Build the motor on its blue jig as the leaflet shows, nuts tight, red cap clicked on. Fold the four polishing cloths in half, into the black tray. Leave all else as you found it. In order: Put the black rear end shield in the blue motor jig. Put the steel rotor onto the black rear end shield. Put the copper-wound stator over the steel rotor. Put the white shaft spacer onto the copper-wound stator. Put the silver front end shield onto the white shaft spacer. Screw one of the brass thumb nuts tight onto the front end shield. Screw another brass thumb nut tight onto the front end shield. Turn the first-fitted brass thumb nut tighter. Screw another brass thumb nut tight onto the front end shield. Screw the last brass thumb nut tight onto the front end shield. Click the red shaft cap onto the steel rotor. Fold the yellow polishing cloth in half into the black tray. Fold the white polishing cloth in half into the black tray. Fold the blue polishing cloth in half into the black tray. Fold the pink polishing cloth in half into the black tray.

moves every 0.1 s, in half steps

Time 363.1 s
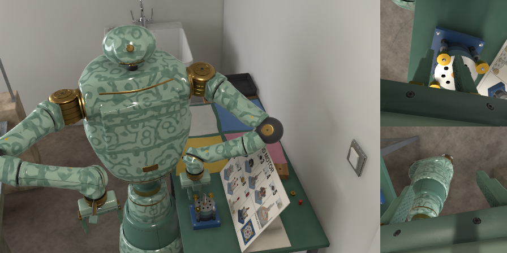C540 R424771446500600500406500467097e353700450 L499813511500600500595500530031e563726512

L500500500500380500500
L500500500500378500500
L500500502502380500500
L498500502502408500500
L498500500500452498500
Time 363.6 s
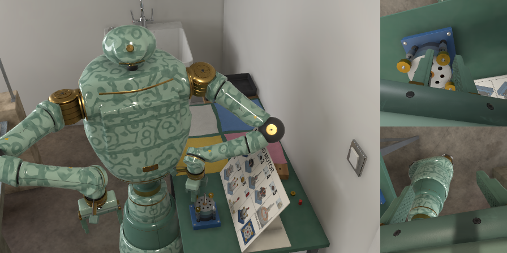C540 R424771446500600500406500467097e353700450 L499813512499600501522500597031e566732519

hold
L500500500500500500500
hold
hold
hold
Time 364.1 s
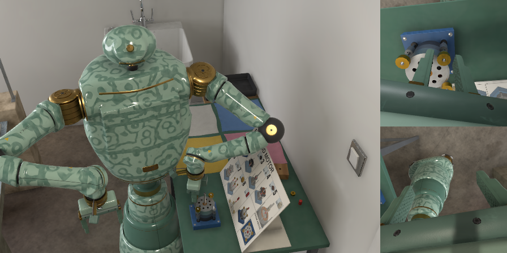C540 R424771446500600500406500467097e353700450 L499813511500600500516500599031e566733519

hold
L500498502500500500493
hold
L500500500500500500493
hold
L500500500500500500493
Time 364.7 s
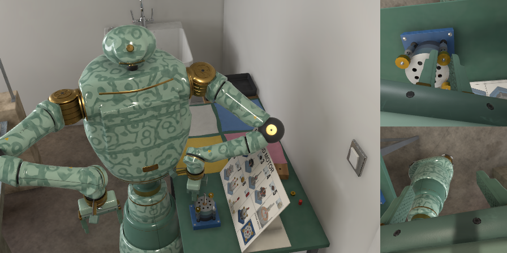C540 R424771446500600500406500467097e353700450 L499813511500600500516500599019e566732519

hold
hold
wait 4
L500500500500518500500
L500500500500550500500
L500500500500572500500
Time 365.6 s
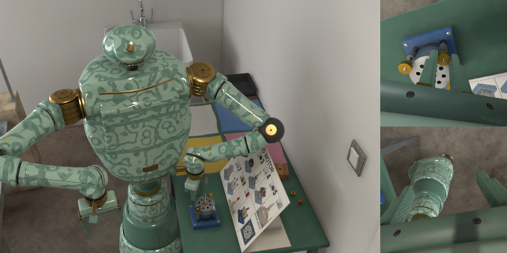C540 R424771446500600500406500467097e353700450 L499813511500600501540499592019e565732518

L500500500498578500500
L500500500498580502500
L500500500500580502500
L500500500500580500500
L500500500498580500500
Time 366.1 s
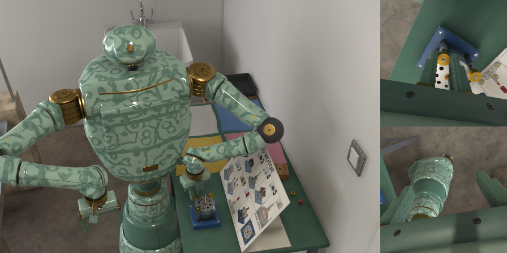C540 R424771446500600500406500467097e353700450 L499813511501600501591499540019e564727513

L500500500498580502500
L500500500500580502500
L500500500500578500500
L500500500498580500500
L500500502498580500500
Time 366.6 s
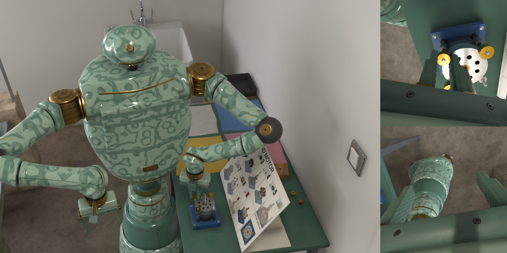C540 R424771446500600500406500467097e353700450 L499813511501600500595499468019e561723508

L500500502500580500500
L500500502500580500500
L500500502500580502500
L500500502500580502500
L502500502500580500500
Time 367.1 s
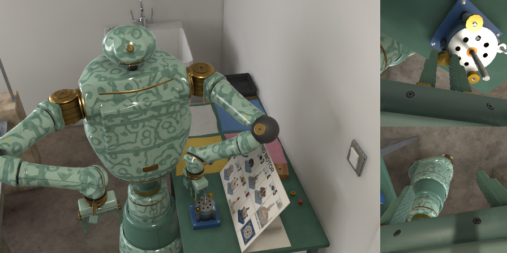C540 R424771446500600500406500467097e353700450 L499813511500600499547499412019e556717501

L502500502500580500500
L502498502500580500500
L500498500500580500500
L500498500500562500500
L500498500500530500500
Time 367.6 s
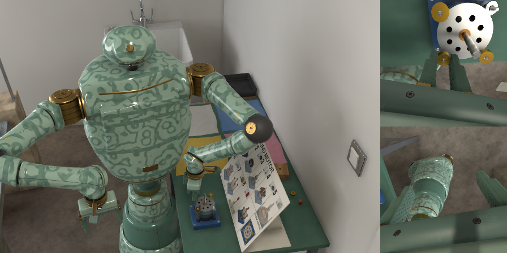C540 R424771446500600500406500467097e353700450 L498813511500600499484499401019e550710495

hold
hold
L500500500500500500512
hold
hold
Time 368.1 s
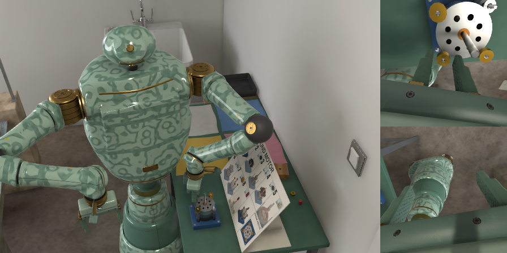C540 R424771446500600500406500467097e353700450 L498813511500600499483499401031e550710495

hold
hold
L500498502500474500500
L500498502500426500500
L500500502500392500500
L500500502500380498500
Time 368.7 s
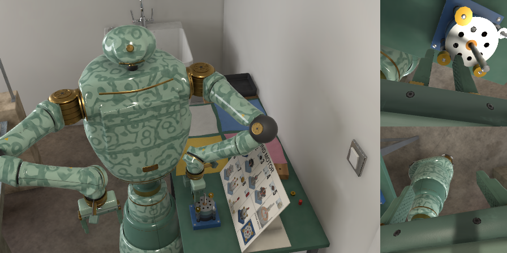C540 R424771446500600500406500467097e353700450 L499813511500600499540499408031e555714499

L500500500500380498500
L500500500500380500500
L500500502500380500500
L500500502500378498500
L498500500500380498500
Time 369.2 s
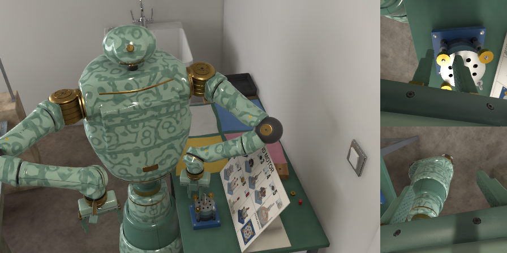C540 R424771446500600500406500467097e353700450 L499813511501600500600499497031e561723508

L498500500500380500500
L500498500500380500500
L500498500500378500500
L500500500500380500500
L500500500502382498500
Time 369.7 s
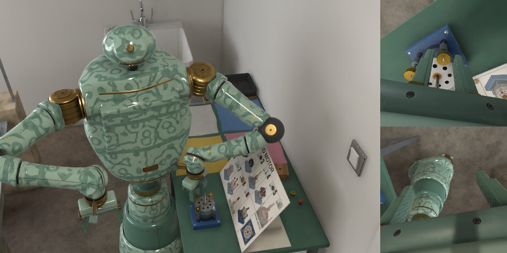C540 R424771446500600500406500467097e353700450 L499813511500600500546500589031e565730517

L500500500502408498500
L500500502500454500500
hold
L498500502
hold
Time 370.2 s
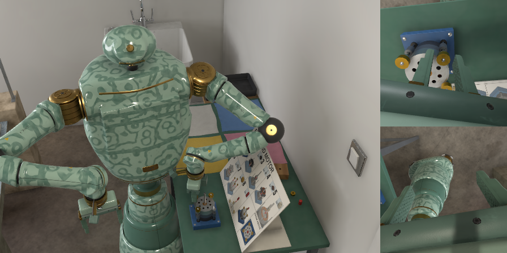C540 R424771446500600500406500467097e353700450 L499813511500600500517500599031e566733519

hold
hold
L500498500500500500493
hold
L500500500500500500493
hold
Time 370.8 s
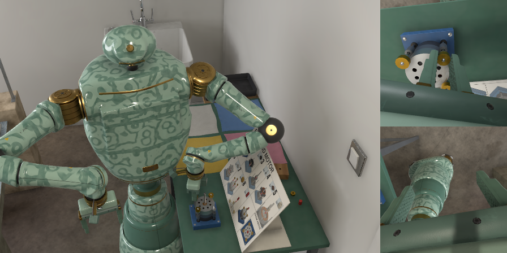C540 R424771446500600500406500467097e353700450 L499813511500600500517500599019e566733519

L500500500500500500493
hold
hold
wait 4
L500500500500516500500
L500500500500544500500
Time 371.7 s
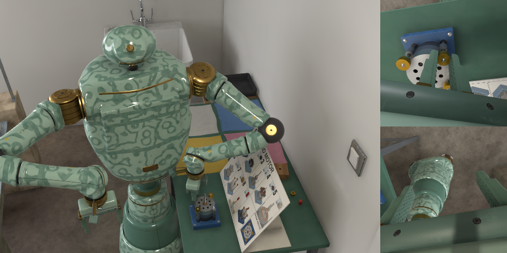C540 R424771446500600500406500467097e353700450 L499813511500600500526500597019e566732519

L500500500500564500500
L500500500498568500500
L500500500498570500500
L500500500500570502500
L500500500500554502500
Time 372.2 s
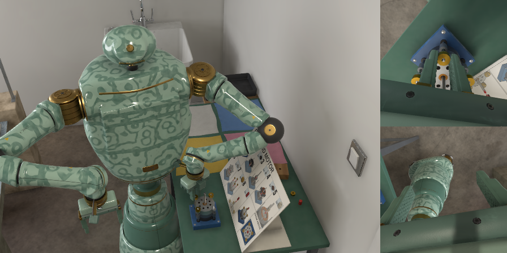C540 R424771446500600500406500467097e353700450 L499813512500600501578499563019e564729515

L500500500498526500500
hold
hold
L500500500500500500512
hold
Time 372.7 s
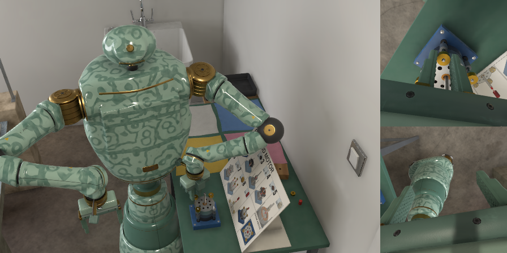C540 R424771446500600500406500467097e353700450 L499813511501600500582499557031e564728514

hold
hold
hold
L500500500500470500500
L500500500500440500500
L500498500500428500500
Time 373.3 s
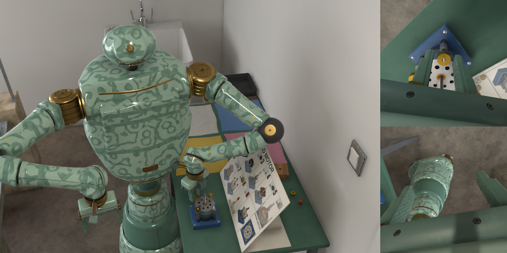C540 R424771446500600500406500467097e353700450 L499813511500600500562500578031e565730516

L500498502500428500500
L500500502500430500500
L500500500500434500500
L500500500500458500500
hold
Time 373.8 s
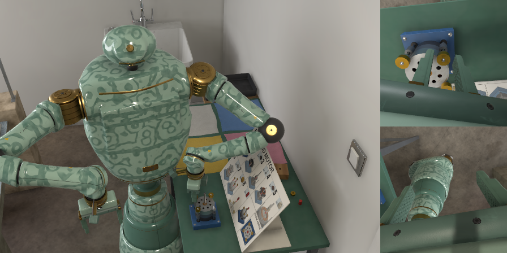C540 R424771446500600500406500467097e353700450 L499813512500600500516500599031e566733520

hold
L500498500500494500500
L500500500500488500500
L500500500500484500500
L502500500500480500497
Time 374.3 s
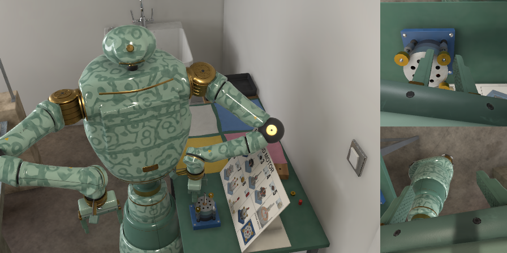C540 R424771446500600500406500467097e353700450 L499813511500600500506500600029e566734520

L502500500500478500500
L500500500500478500500
L500500502500482500500
L502500502500488500500
L500500500500494500500
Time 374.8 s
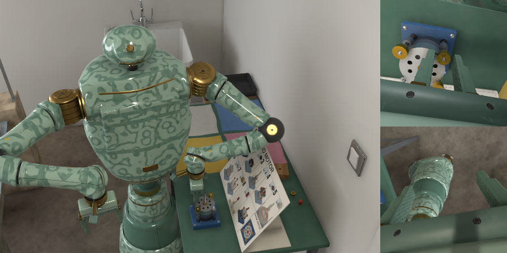C540 R424771446500600500406500467097e353700450 L499813511500600500490500600028e566734522

hold
L500500500
hold
L500500500500500500472
L500500502
hold
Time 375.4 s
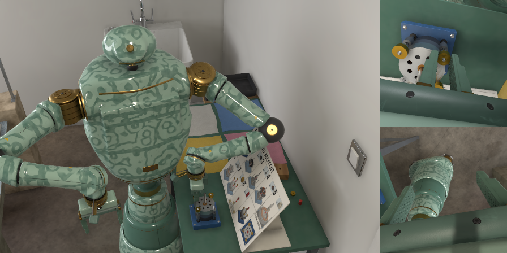C540 R424771446500600500406500467097e353700450 L499814511500600500490500599019e566735522

hold
L502498502500514500500
L502498502500526500500
L502498502500532500500
L500498502500532500500
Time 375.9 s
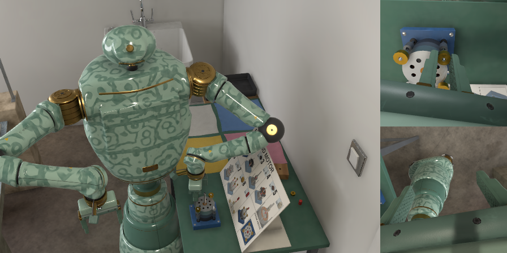C540 R424771446500600500406500467097e353700450 L499814511500600500508500600019e566734521

L502498502500532500500
L502498502500532500500
L502498502500532500500
L502498502498532500500
L502498502498532500500
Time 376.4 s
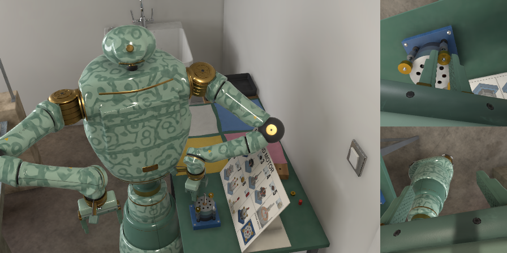C540 R424771446500600500406500467097e353700450 L499814511500600500537500593019e566732519

L502498502500532500500
L502498502500530500500
L502498502500532500500
L502498502500532500500
L501498504500532500500
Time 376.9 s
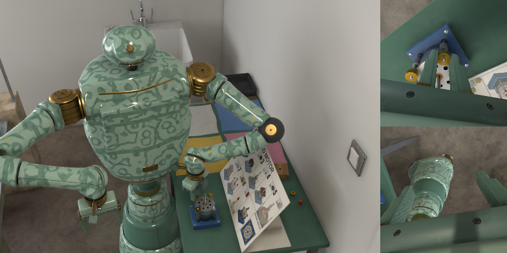C540 R424771446500600500406500467097e353700450 L499814511500600500562500579019e565731518

L501498504500532500500
L501498504500532500500
L501498504500532500500
L501498504500532500500
L501498504500532502500
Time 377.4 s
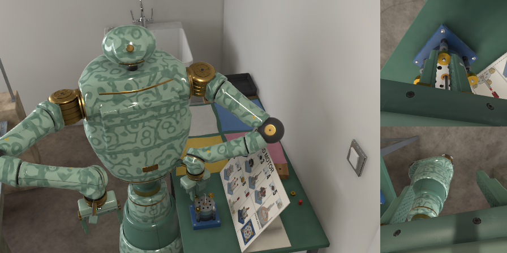C540 R424771446500600500406500467097e353700450 L499814511500600500582500557019e565729515

L503498505500532502500
L503498505500532500500
L503500505500532500500e502500502
L503500505500532500500e504508511
L503500505500530500500
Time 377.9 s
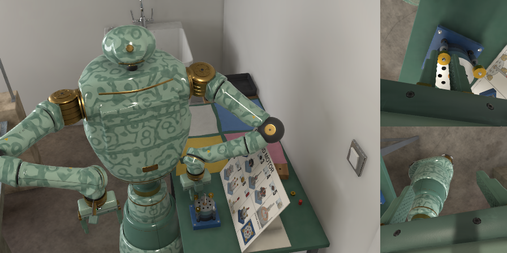C540 R424771446500600500406500467097e353700450 L499814511500600500595500531019e565729515

L503500505500524500500
L503500505500516500500
L503500505500512500500
L503500505500512500500
L502500502500498500500
